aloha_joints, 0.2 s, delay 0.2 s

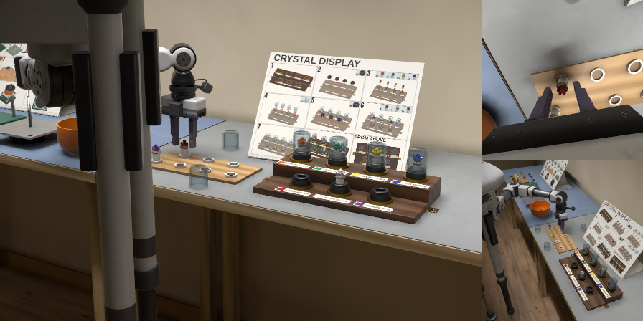R joints -30 83 89 112 96 94 129, 653 -204 852, 1 0 -100, -51 -86 0, 42. Torso joints 617. Base. Camera -1148 -323 1355, 96 -2 -29, -2 -100 0
[-0.520, 1.454, 1.550, 1.958, 1.678, 1.633, 2.247, 0.38, 0.617, 0.000, 0.000, 0.000]

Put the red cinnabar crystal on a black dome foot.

[-0.522, 1.443, 1.571, 1.956, 1.697, 1.618, 2.249, 0.16, 0.617, 0.000, 0.000, 0.000]
